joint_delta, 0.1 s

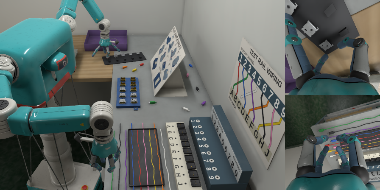R joints 73 71 -65 74 94 -92 -28, 523 -451 167, -1 0 -100, 68 73 0, 33, tips 0 -23 123, 22 0 123, 0 23 123, -23 0 123. L joints 41 127 -94 128 -86 35 -47, 158 562 40, 1 0 -100, 60 -80 1, 36, tips 0 25 111, 96 0 108, 0 -25 111, -96 0 108. Torso joints 497. Base. Camera 761 -992 870, -17 80 -58, 97 22 2

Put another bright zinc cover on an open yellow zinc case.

R500500500500500500500501t500500500i500500500m500500500r501500500 L492494482471520484424501t500500500i500500500m500500500r500500500
